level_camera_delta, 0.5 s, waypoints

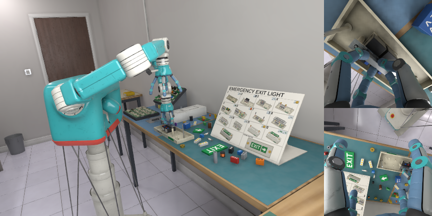R -3 180 1032, 0 100 0, 8 0 100, 126, tips 0 -73 123, 72 0 123, 0 72 123, -72 0 123. L -7 419 1277, -1 100 0, 89 0 46, 6, tips 0 8 123, 29 0 122, 0 -11 123, -29 0 122. Base. Camera 486, -3 25 97, 99 11 0

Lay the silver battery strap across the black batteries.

R500500500 L500511500500500500494t500485490i477500491m500523485r524500490
